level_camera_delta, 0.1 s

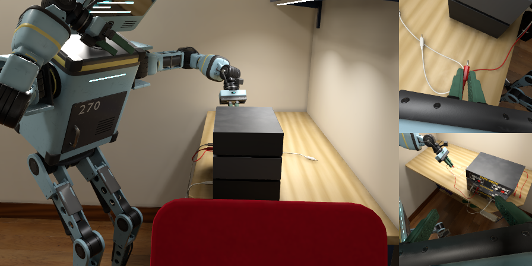R -236 104 1100, 66 63 40, 60 -12 -79, 110. L 145 424 1466, 7 81 -58, -99 0 -12, 11. Base. Camera 551, 0 32 95, 100 1 0

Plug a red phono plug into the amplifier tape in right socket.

R500500500 L448510501501511500490 B500500500
